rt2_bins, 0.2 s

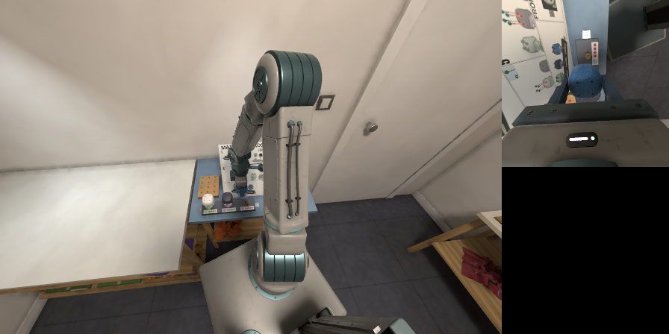R 409 -43 161, 0 0 -100, -94 35 0, 61. Camera -7 115 816, 59 -29 -75, -44 -90 0

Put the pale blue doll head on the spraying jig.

0 118 118 106 128 128 128 121
